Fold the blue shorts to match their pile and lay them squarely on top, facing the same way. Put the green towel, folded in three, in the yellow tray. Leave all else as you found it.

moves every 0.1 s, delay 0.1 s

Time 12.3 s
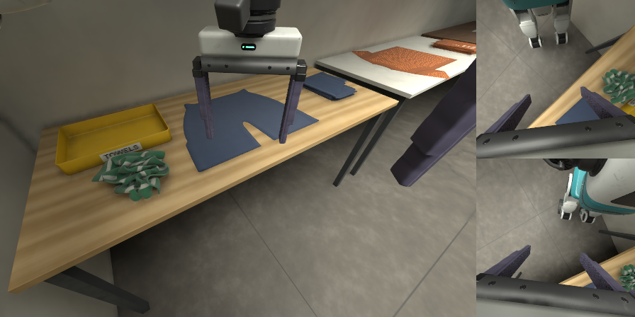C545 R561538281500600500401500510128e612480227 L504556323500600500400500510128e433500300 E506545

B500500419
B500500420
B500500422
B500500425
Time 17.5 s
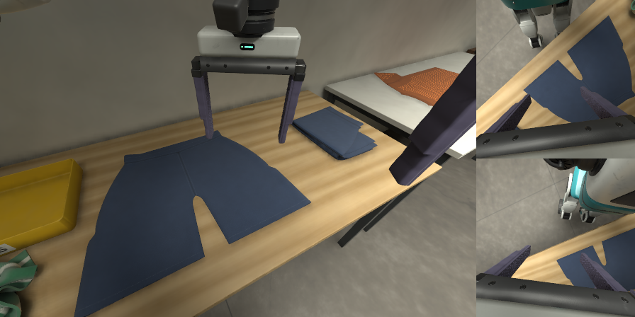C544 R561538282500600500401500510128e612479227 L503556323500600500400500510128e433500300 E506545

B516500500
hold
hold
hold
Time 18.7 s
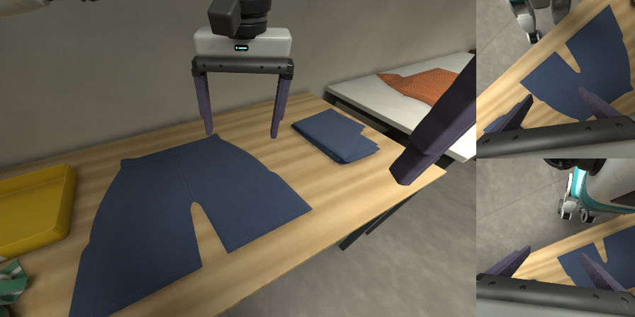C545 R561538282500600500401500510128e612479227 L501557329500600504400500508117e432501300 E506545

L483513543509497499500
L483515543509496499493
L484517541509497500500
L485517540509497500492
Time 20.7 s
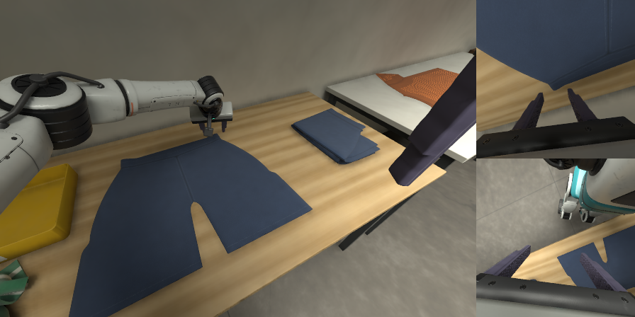C545 R561539282500600500401500510128e612479227 L476609401492583555401500486062e434534309 E506545

hold
hold
L500500500
R501500500
R503500499500502501500
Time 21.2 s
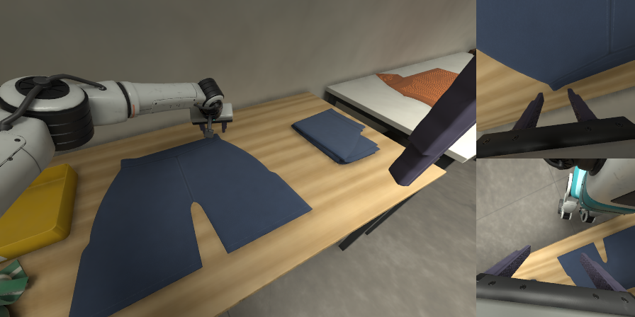C545 R561539282500600500401500510128e612479227 L476609402492583555401500486062e434534309 E506545

R506501498499504502500
R510501497499505503500e506506492
R512502496498506504500e508508489
R514502494498508505500e511511488
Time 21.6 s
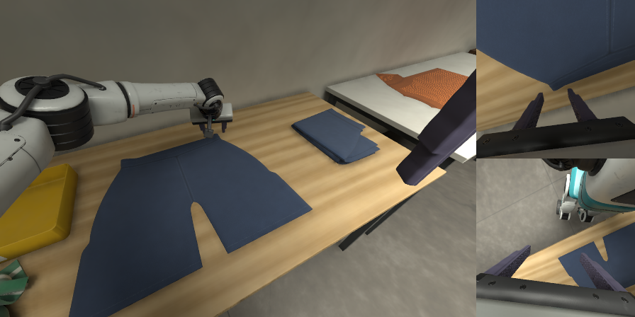C545 R563539281497600499401497515128e614481225 L476609402492583555401500486062e434534309 E506545

R516504493497509506500e513514487
R517506491496510507500e515517486
R517508490496511508500e516521485
R516510489495511509500e517524485
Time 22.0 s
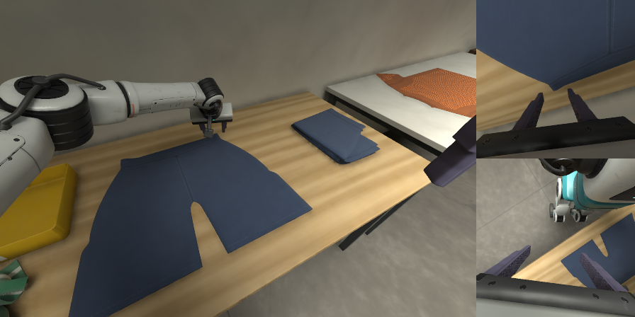C545 R570540278487599496405488528128e620488219 L476609402492583555401500486062e434534309 E506545

R514512487494510511500e517528486
R512514487493509512500e516530489
R509516488492508512500e516533490
R506518490493507512500e515536492
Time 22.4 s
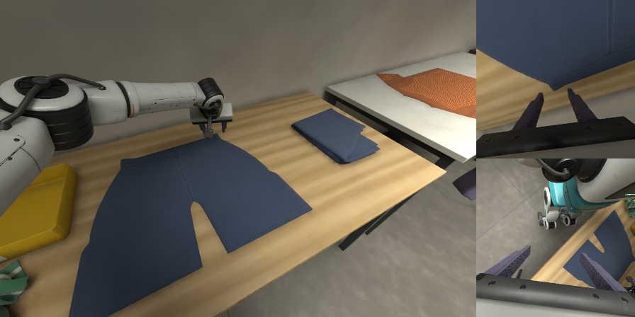C545 R576546272469595491414476544128e628501213 L476609402492583555401500486062e434534309 E506545

R504520493493505512500e514538495
R503522496494504511500e511537499
R502524501496503509500e509537502
R501525506498501507500e507535507
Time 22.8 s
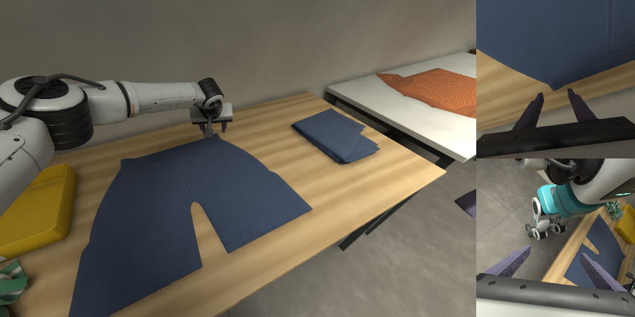C545 R578554269450585485424465555128e634518211 L476609402492583555401500486062e434534309 E506545

R500527511499500504500e506533512
R498529515500499502500e504533517
R495529518501497501500
R491529521502495500500
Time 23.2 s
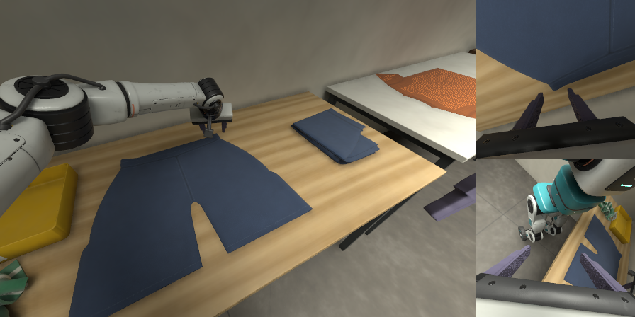C545 R578566274443581484427460556128e637533216 L476609402492583555401500486062e434534309 E506545

R486527525504493500500e499516527
R481526527505491499500e497501529
R476527532508488498500e494504537
R473525532508486498500e490507543
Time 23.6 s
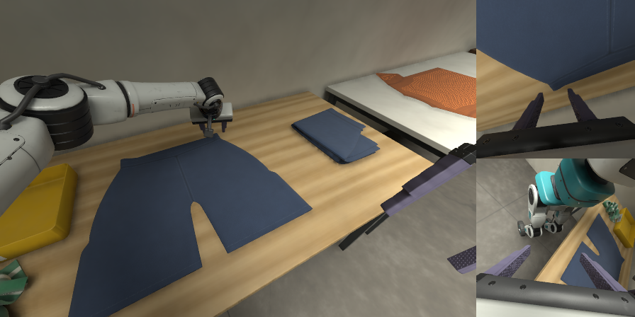C545 R574576282444581482423458549128e636545229 L476609402492583555401500486062e434534309 E506545

R471522531509485497500e487504544
R469520530510484496500e485500543
R469518529510484495500e482495543
R471516528511484493500e479492542
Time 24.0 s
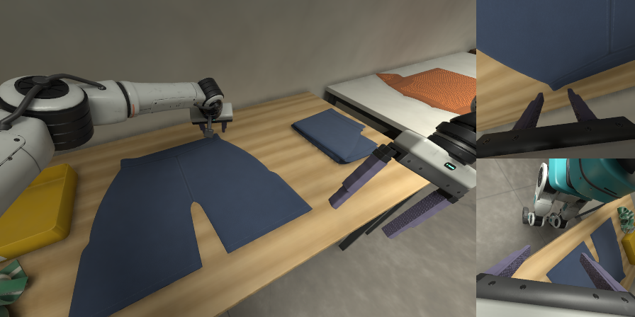C545 R561587296452586479413457524128e630547250 L476609402492583555401500486062e434534309 E506545

R475514526511483492500e479490537
R478513524511484491500e479485533
R482511522510485491500e478482530
R486509521510486490500e480480525
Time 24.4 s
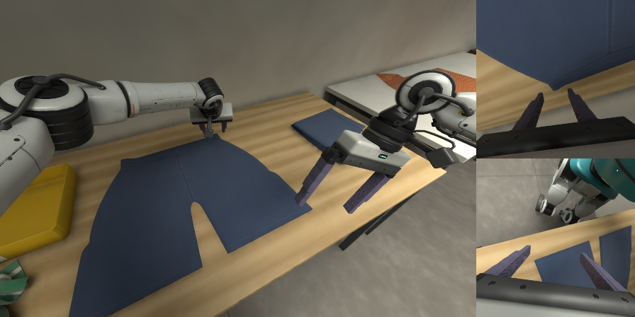C545 R548595309470594483406468491128e620543267 L476609402492583555401500486062e434534309 E506545

R490507520509487490500e481481521
R493505518508488491500e482483517
R495504516508490492500e485484513
R497503514507492492500e486487511
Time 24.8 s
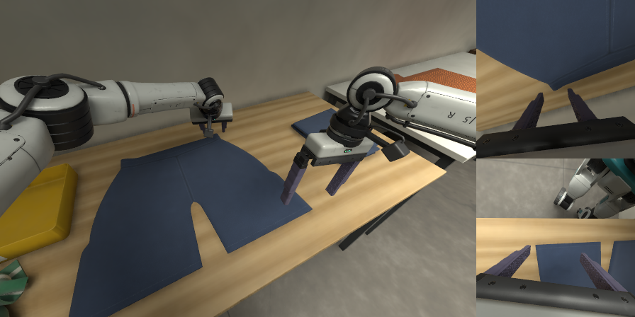C545 R543598318487599491406485468128e611534277 L476609402492583555401500486062e434534309 E506545

R499501512505493493500e489488508
R499501509504495495500e491490506
R500500507503497497500e495493503
R500500503502498498500
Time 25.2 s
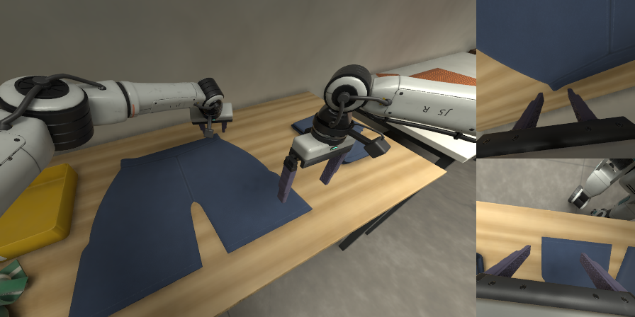C545 R542599323498600499409498458128e605529282 L476609402492583555401500486062e434534309 E506545

hold
R500500500500500500500
hold
R500500500
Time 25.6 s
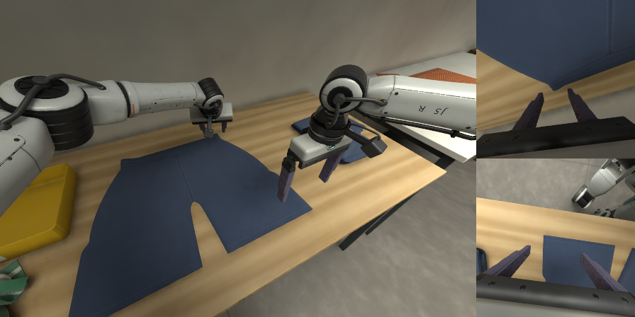C545 R542599324500600500410500456128e605528282 L476609402492583555401500486062e434534309 E506545

R500501500500500500489
R500507500 L499502500
R501514500500500500467 L499505501
R502520501 L498509501
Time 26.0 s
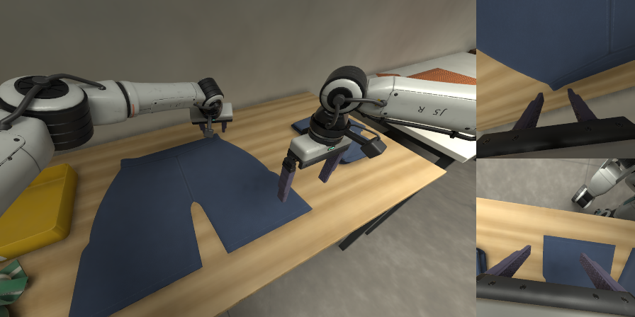C545 R543600324500600500410500456126e605529282 L476609402492583555401500486062e434534309 E506545

R502525502500500500477 L498511500
R502528502 L497511501
R502527501500500500487 L497510501
R502521501 L499508500
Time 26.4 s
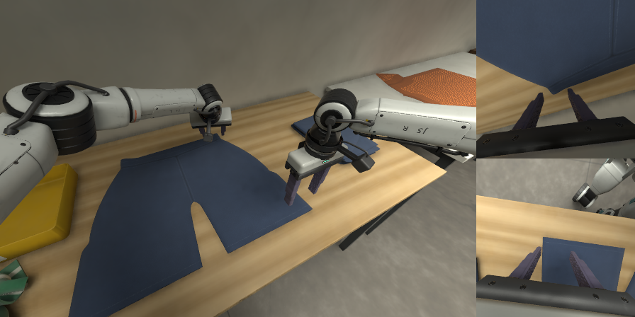C545 R543611325500600500410500456073e605534282 L475614402492583555401500486062e434537309 E506545

R501514501 L499506500
R501507501
L500501500
hold
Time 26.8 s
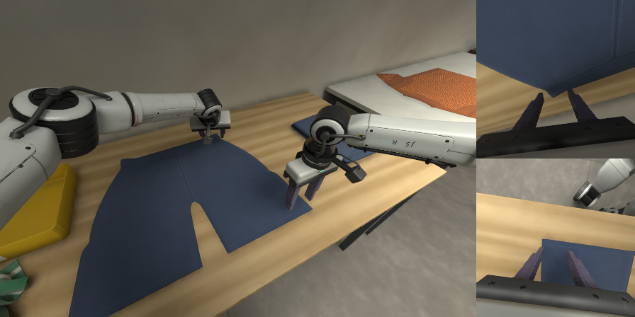C545 R544618325500600500410500456061e604537283 L474616402492583555401500486062e434538309 E506545

hold
R500500500
R500502500
R500504500
R500504500
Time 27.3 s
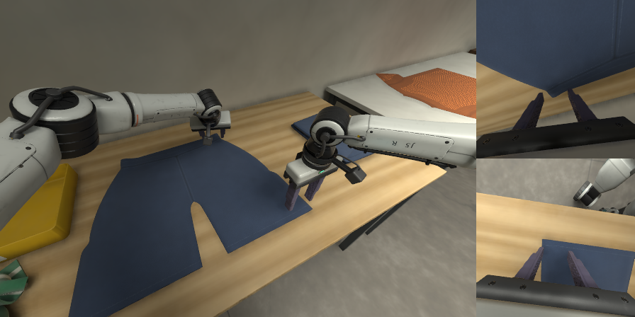C545 R544619325500600500410500456061e604537283 L474616402492583555401500486062e434538309 E506545

R500504500
R500504500500500501500
R500504500
R500504500
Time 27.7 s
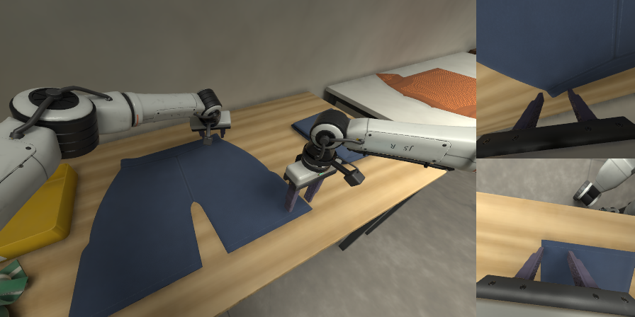C545 R544620325499600500410499456061e605538283 L474616402492583555401500486062e434538309 E506545

R500505500
R500504500
R500504500
R500504500
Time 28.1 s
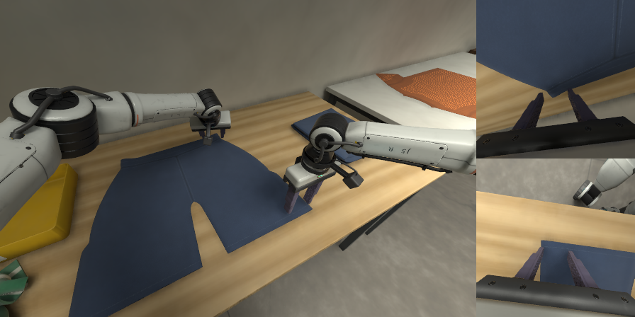C545 R544622325499600500410499456061e605539282 L474616402492583555401500486062e434538309 E506545

R500504500
R500504500
R500504500
R500504500
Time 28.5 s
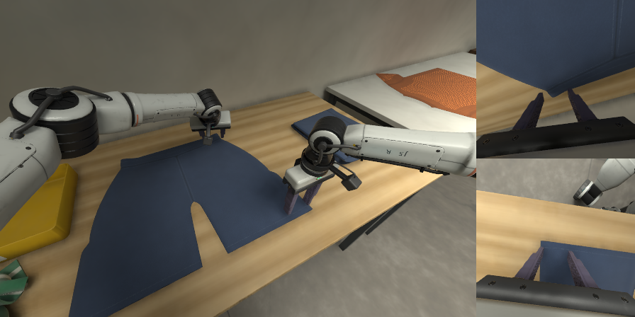C545 R544624325499600500410499456061e604540283 L474616402492583555401500486062e434538309 E506545

R500505500
R500505500
R500504500
hold
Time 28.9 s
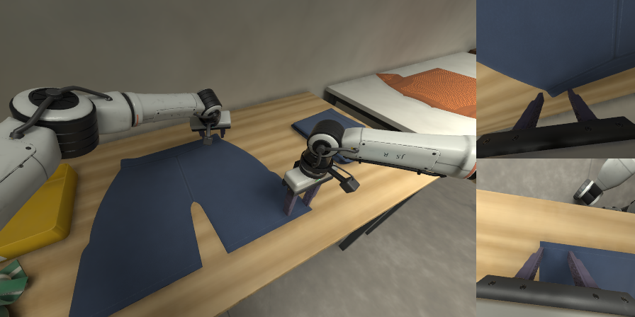C545 R544626325499600500410499456061e604541283 L474616402492583555401500486062e434538309 E506545

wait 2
L500501500
L500503500
L500504500
L500504500
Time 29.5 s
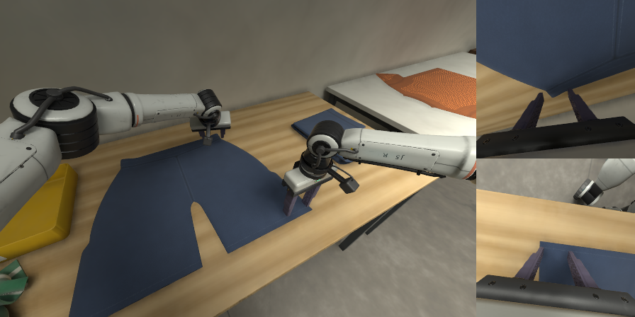C545 R544626325499600500410499456061e604542283 L474617402492583555401500486062e434539309 E506545

L500504500
L500505500
L500505500
L500504500
